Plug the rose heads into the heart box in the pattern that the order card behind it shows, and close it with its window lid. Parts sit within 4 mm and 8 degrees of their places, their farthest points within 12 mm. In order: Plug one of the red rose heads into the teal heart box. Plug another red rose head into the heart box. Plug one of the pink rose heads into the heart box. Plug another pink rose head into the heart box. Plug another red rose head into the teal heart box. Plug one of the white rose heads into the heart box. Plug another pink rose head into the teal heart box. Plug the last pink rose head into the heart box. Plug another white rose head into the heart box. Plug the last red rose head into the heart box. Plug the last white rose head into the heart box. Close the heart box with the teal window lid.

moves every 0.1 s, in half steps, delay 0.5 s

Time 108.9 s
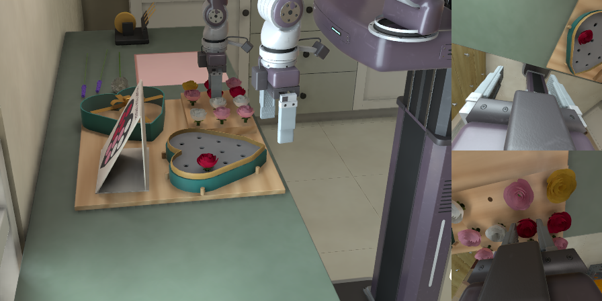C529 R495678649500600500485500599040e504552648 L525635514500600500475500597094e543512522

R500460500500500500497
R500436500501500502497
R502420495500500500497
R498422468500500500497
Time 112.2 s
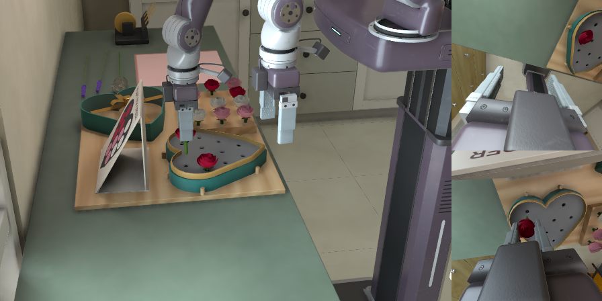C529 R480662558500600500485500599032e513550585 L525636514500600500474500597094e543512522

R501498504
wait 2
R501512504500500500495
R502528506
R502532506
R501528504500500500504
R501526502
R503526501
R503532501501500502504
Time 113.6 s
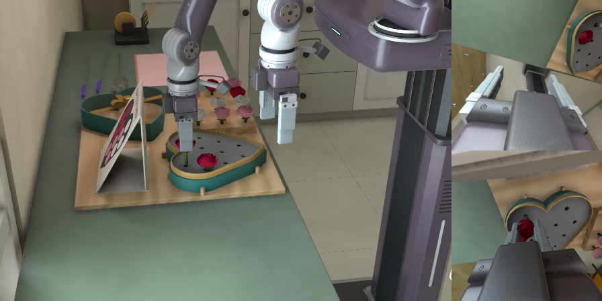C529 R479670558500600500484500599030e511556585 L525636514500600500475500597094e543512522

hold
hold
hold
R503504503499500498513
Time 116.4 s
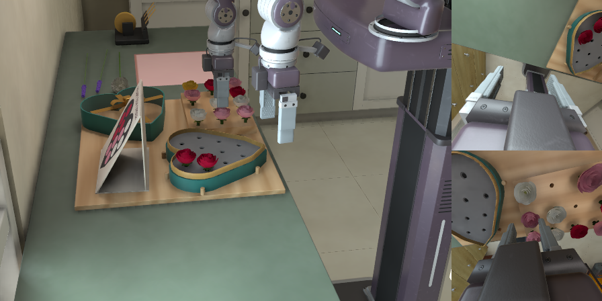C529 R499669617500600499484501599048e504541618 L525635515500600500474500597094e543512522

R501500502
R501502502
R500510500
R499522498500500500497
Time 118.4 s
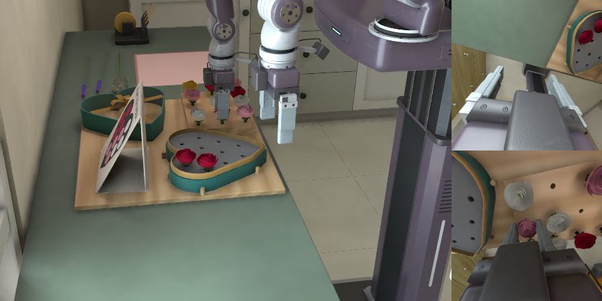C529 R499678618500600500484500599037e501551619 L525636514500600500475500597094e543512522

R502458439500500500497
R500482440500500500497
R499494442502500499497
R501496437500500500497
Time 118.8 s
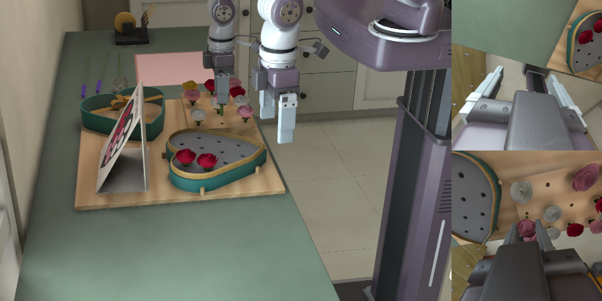C529 R499665617500600500485500599035e505540619 L525636514500600500474500597094e543512522

R501498422500500500497
R504500406500500500497
R504504402
R503508411500500500497
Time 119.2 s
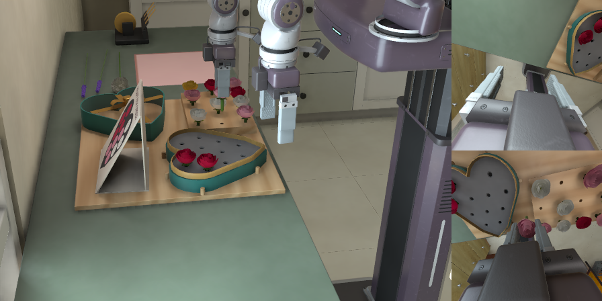C529 R500658605500600500485500599034e509532610 L525636514500600500474500597094e543512522

R502512439
R504516466498500501497
R503514486
R502508493
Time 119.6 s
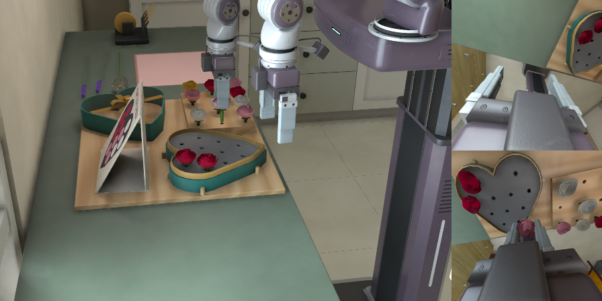C529 R500658587500600500485500599033e513532598 L525636514500600500474500597094e543512522

R502504499500498500497
Re487498494
R501500502498500501500
hold
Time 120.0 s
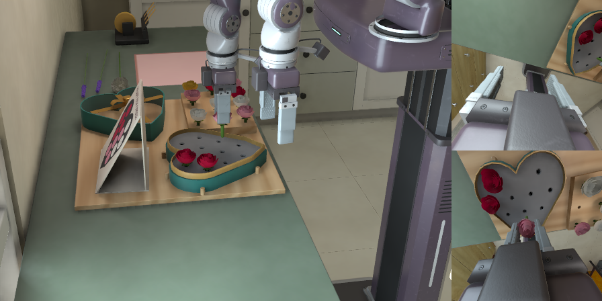C529 R500661575500600501485499599033e516537589 L525636514500600500475500597094e543512522

R501498502
R501498502500500500500
hold
R503502501500500500495
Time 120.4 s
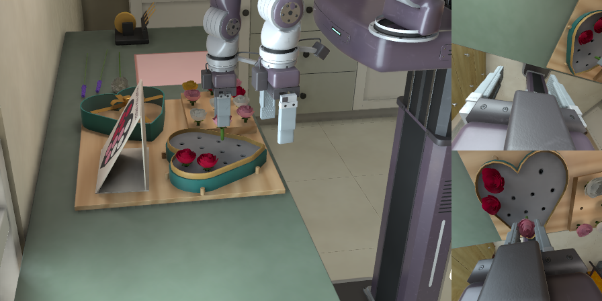C529 R500662575500600501484499599032e516538588 L525636514500600500475500597094e543512522

R502514499
R502526499
R501530502500500500504
R501528502
R501526502
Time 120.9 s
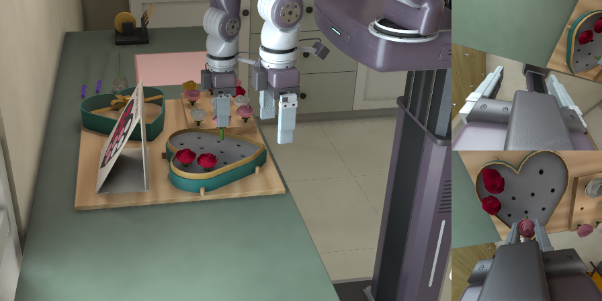C529 R500662575500600500484500599032e516538588 L525636514500600500475500597094e543512522

R503526501
R503534503500500500504
R501538504
R501532502
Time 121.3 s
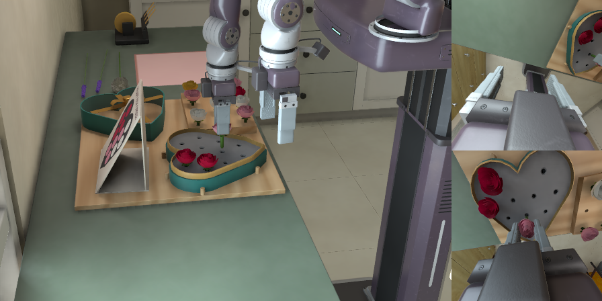C529 R499667574500600501484499599031e515543587 L525636514500600500475500597094e543512522

R501520502
hold
hold
hold
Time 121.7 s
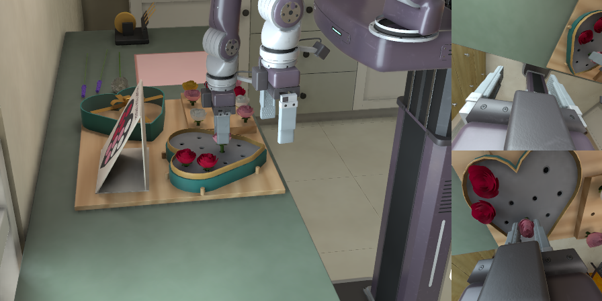C529 R500674574500600501484499599030e514548586 L525636514500600500475500597094e543512522

R501504502498500501513
R503502501
R503500501
R503490501
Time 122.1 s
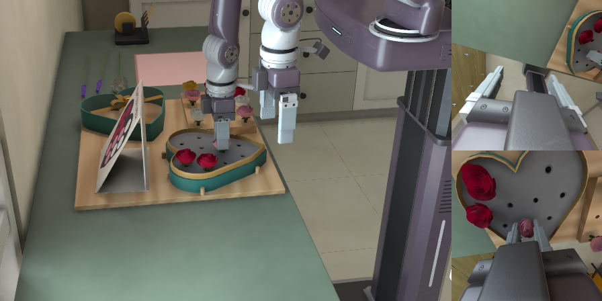C529 R499677574500600501484499599030e513552585 L525636514500600500475500597094e543512522

R503476501
R502460506
R505446519
R512442536500500500503
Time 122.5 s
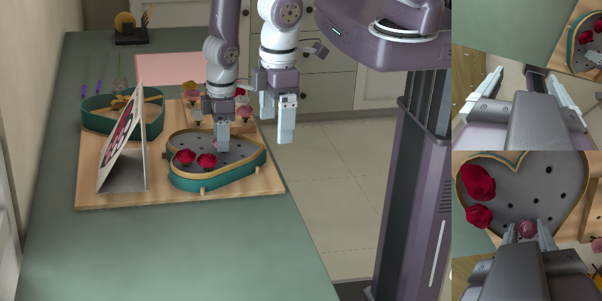C529 R499677574500600500484500599043e513552585 L524636514500600500475500597094e543512522

R521462563
R527486586
R530500593
R532504591
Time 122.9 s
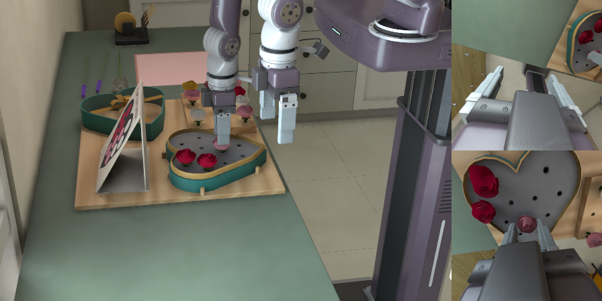C529 R500671575500600500484500599043e514548586 L525636514500600500474500597094e543512522

R532506593
R533506594502500499504
R533508594
R533510588
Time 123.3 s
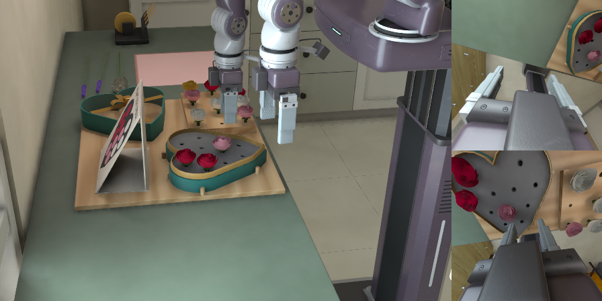C529 R504665589500600500484500599046e513539593 L525636514500600500475500597094e543512522

R526514567
R517516543
R509514522
R503508507
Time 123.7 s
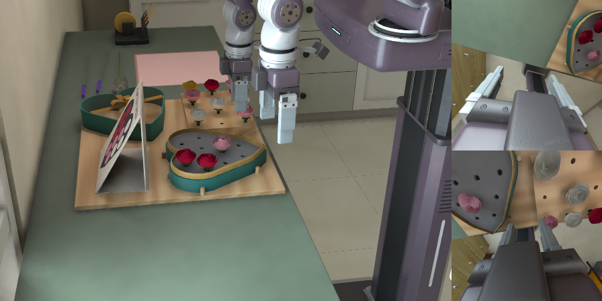C529 R511666608500600500484500599050e508539605 L525636514500600500474500597094e543512522

Re666498540
R502500499e668496539
Re668494539
Re560494517
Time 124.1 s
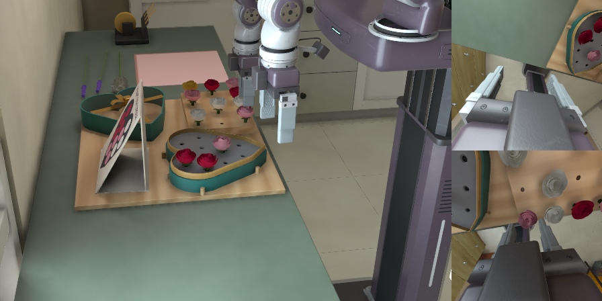C529 R515669621500600500484500599050e504543617 L525635515500600500474500597094e543512522

Re667494542
Re667494542
Re667494542
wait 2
R500512500
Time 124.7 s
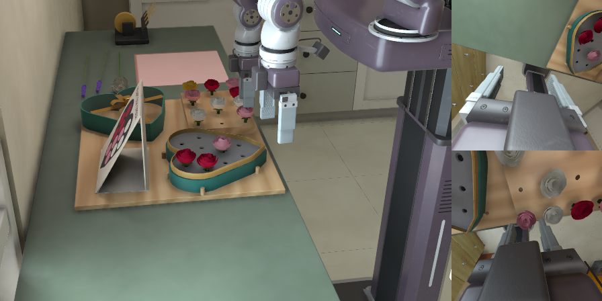C529 R515670621500600500484500599050e503545618 L525636514500600500475500597094e543512522

R497524499498500501497
R500530500
R501530502500500500497
R503524501
R502512499501500502497
R502504499
R500502500500500500497
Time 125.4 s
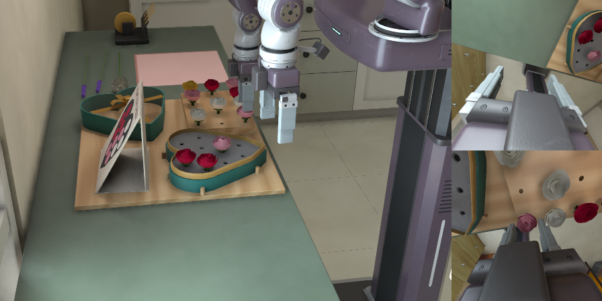C529 R515674621500600500484500599047e502547618 L525636514500600500475500597094e543512522

R501502502
R501502502498500501497
hold
R501496502500500500497
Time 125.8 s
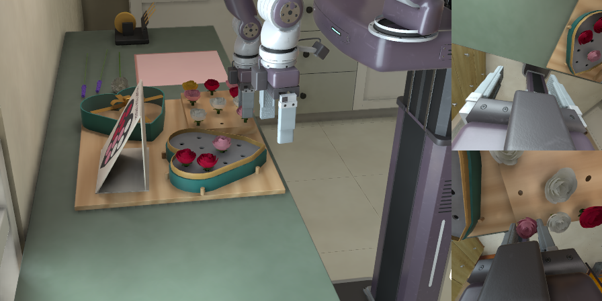C529 R515678621500600500484500599041e501553617 L525636514500600500475500597094e543512522

R501480502502500499497
R502458499500500500497
R502432499500500500497
R498416494500500500497
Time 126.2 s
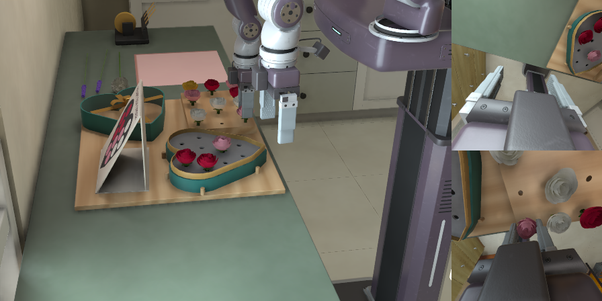C529 R515678621500600499484500599038e501553618 L525636514500600500475500597094e543512522

R481422469500500500497
R461442440500500500497
R446468418500500500497
R440488408500500500497
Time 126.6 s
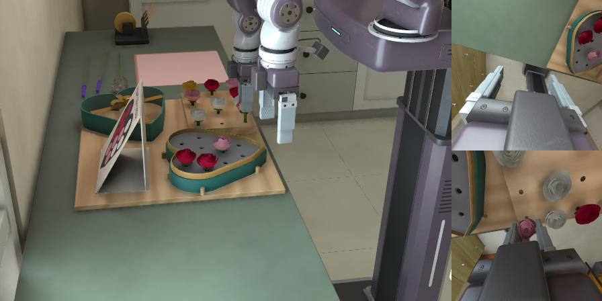C529 R515672620500600500484500599036e502549618 L524636514500600500475500597094e543512522

R439498406500500500497e518510448 Le498500501
R439500406500500500497
R442502407500500500497
R447506414
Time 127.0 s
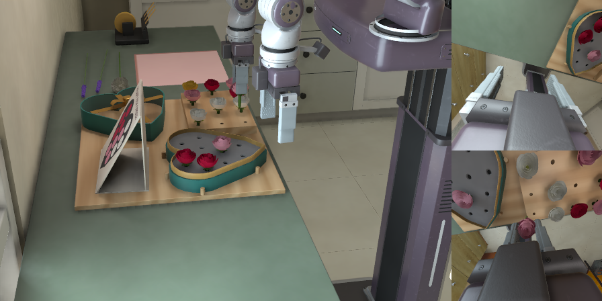C529 R509658612500600500484500599034e509532614 L525635515500600500474500597094e543512522

R460512436498500501497
R476516460
R489516483498500501497
R495510493
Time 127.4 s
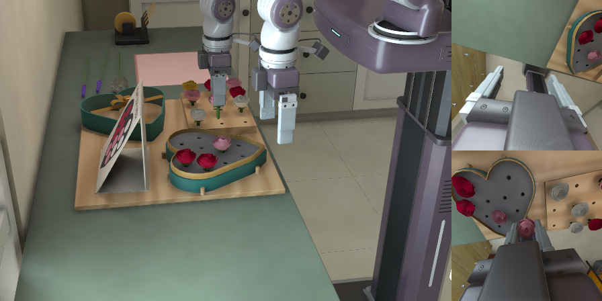C529 R496658592500600501484499599033e512533602 L525636514500600500475500597094e543512522

R499504498
R500502500498500501497
hold
hold
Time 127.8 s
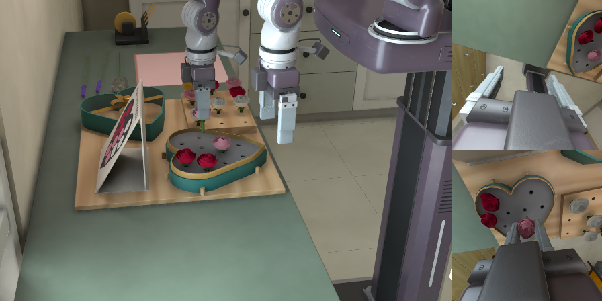C529 R488660580500600501484499599033e512539595 L525636514500600500475500597094e543512522

hold
R503514503500500500495
R503530503
R503532501500500500504
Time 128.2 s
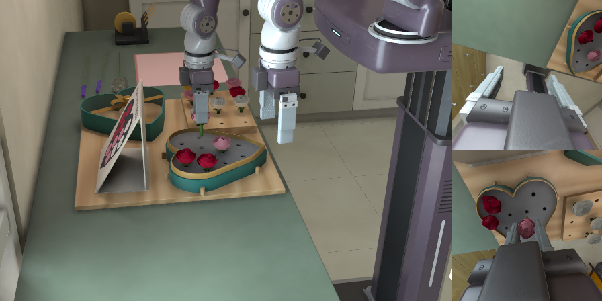C529 R487662579500600500484500599032e511541595 L525636514500600500475500597094e543512522

R503528501
R503526501
R501526502499500503504
R501532502
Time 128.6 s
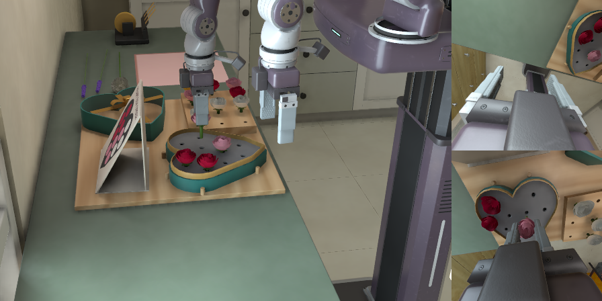C529 R488664579500600500484500599032e511542594 L525636514500600500475500597094e543512522

R501538502500500500500
R501532502
R501520502
R501510502
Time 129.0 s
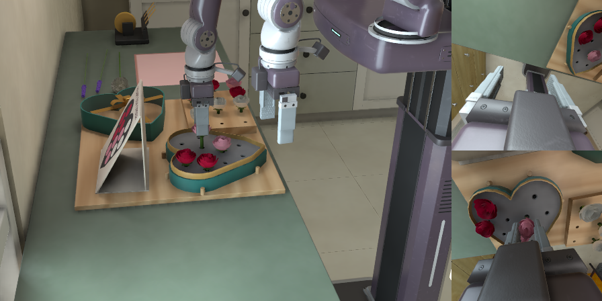C529 R488670579500600500484500599030e509548593 L525636514500600500475500597094e543512522

hold
hold
hold
R501506502500500500513
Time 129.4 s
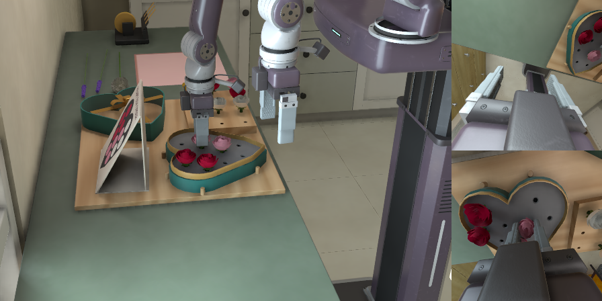C529 R487677579500600500484500599030e508554593 L525636514500600500475500597094e543512522

R503504501
R503496501
R503486501
R503474503
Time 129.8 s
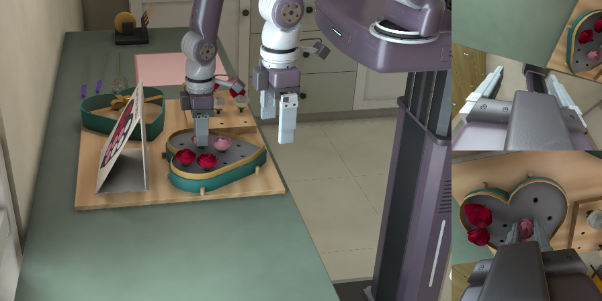C529 R487677579500600500484500599030e508555593 L525636514500600500475500597094e543512522

R502458506498498501500
R507444523498492501500
R513442544500486500500
R522462571500484500500
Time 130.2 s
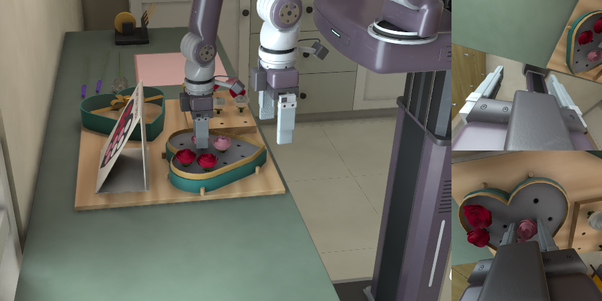C529 R487677579500600500484500599043e508555592 L524636514500600500475500597094e543512522

R530488593502482499503
R534500603502482499500
R532502603500482500500
R532504603500482500500
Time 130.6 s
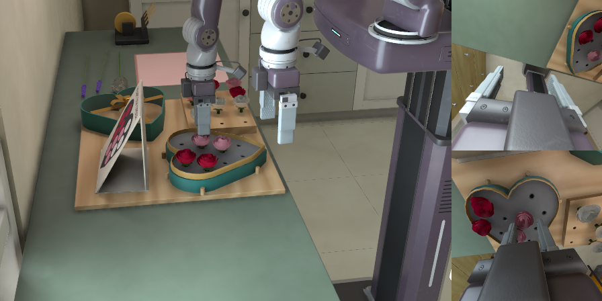C529 R488668582500600499481500598043e509547595 L525636514500600500475500597094e543512522

R532504602499482498500
R532502602499482498500e485500581
R530502602502482499503e489502586
R532502602503482501500
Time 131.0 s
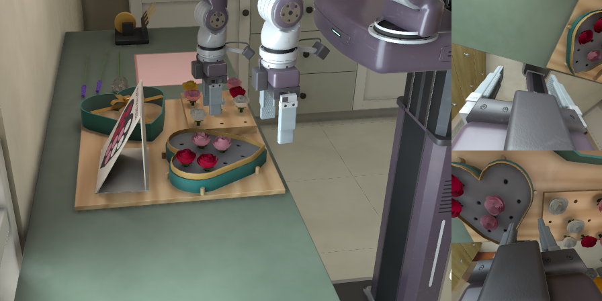C529 R494665601500600500468500595046e508540605 L525636514500600500474500597094e543512522

R533504599502484499504
R533504599502484499500
R531506595501482502500
R524512572501482502500
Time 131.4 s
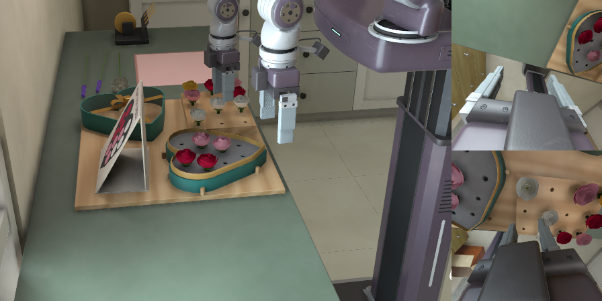C529 R501666622500600499456501590046e504539621 L525635514500600500474500597094e543512522

R517518547502484499500
R506514521502490499500
R502506506
R500502500
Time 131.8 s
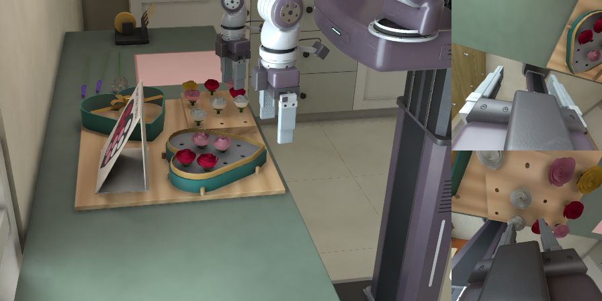C529 R508667643500600499445501584050e504540642 L525636514500600500474500597094e542512522

hold
R502498499
hold
hold
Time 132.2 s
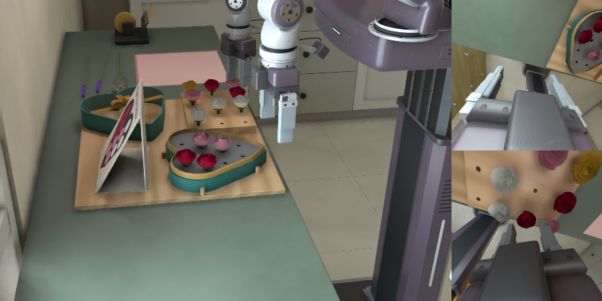C529 R510670652500600499437501578050e506543654 L525635515500600500474500597094e542512522

hold
hold
R501500497
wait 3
R499508498
R499520498502500499497
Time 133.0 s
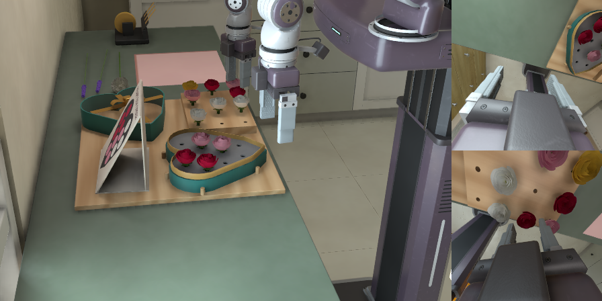C529 R510670652500600499437500578050e506544654 L525636515500600500475500597094e542512522

R501530497
R502532499501500502497
R503524501
R503512501500500500497
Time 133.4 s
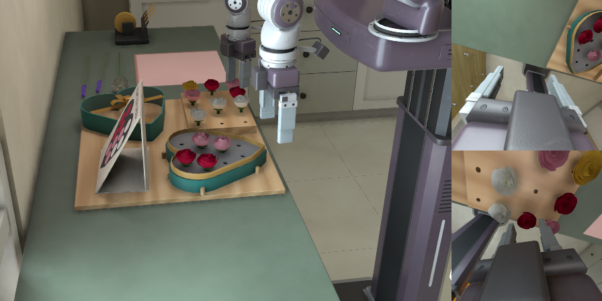C529 R510671652500600499438500578050e505544654 L525636515500600500475500597094e542512522

R502504499
R502502499500500500497
R504502499
R504502499500500500497
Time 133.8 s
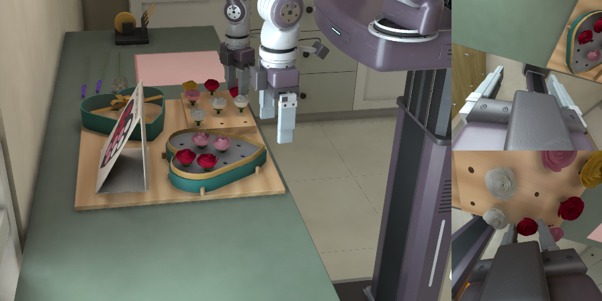C529 R510677652500600500437500578044e504550653 L525636514500600500475500597094e542512522

R502500499
R502496499500498500497
R502480499498500501497
R503462501498500501497
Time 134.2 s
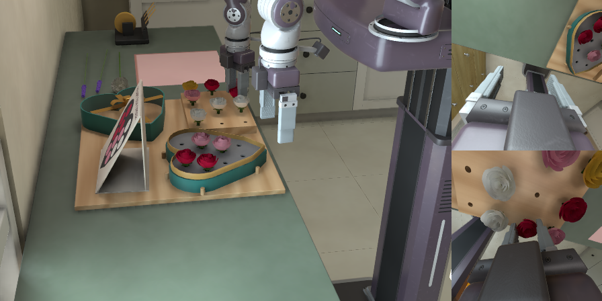C529 R510678652500600500438500578039e503552654 L525636514500600500475500597094e542512522

R503440501500494500497
R502426495500490500497
R495424472500488500497
R489434444500486500497
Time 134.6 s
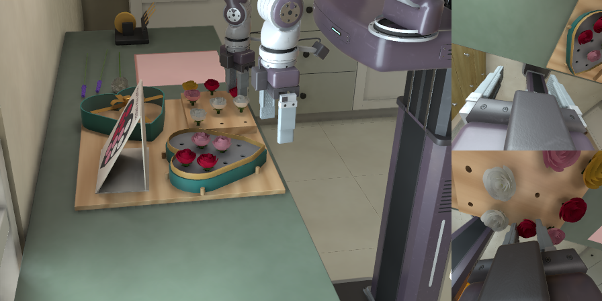C529 R510678651500600500437500578037e503552653 L525636515500600500475500597094e542512522

R482458421500484500497
R480482405500484500497
R477496399499486498497
R477498397499486498497
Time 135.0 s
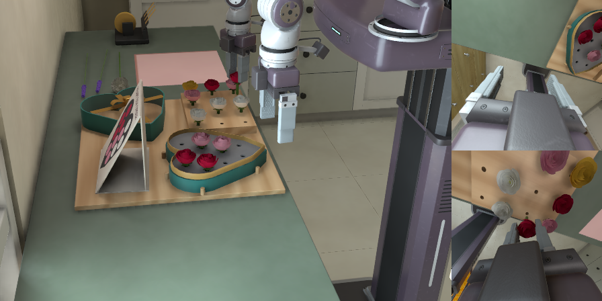C529 R510665651500600500434500575035e507540652 L525636515500600500474500597094e542512522

R479500399498486501497
R479500399498486501500
R476498400498486501497
R475498398500484500500
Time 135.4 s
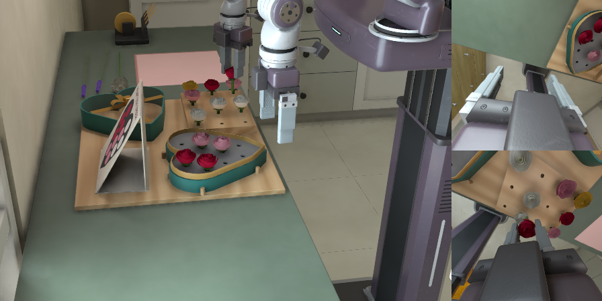C529 R506657633500600501426499567034e508531636 L525636514500600500474500597094e542512522

R474498396500484500497
R476500396498486501500
R478500395498486501500
R479500397498486501497
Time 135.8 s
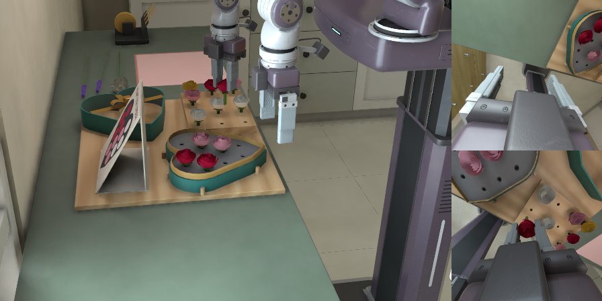C529 R501658612500600500420500559033e509531617 L525636514500600500475500597094e542512522

R480502400498486501500
R480508407498486501500
R486512432498486501500
R491516461497486499500
